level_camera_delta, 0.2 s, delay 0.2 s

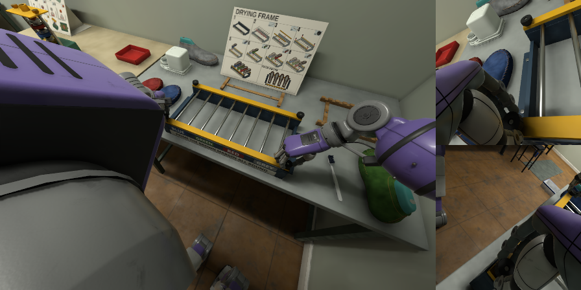R 220 449 218, 0 100 -1, -100 0 7, 20, tips 14 27 125, 24 60 126, 6 62 126, -10 40 65. L -206 450 423, -1 100 0, 7 0 -100, 19, tips 15 -27 124, 24 -62 126, 6 -61 125, -10 -40 63. Base. Head 40 57. Camera 540, 0 84 54, 100 0 0

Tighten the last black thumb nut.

R500500500501575500484t502514497i499492498m500491497r500500496 L500500499499569500485t500489497i498510497m500507497r500499496
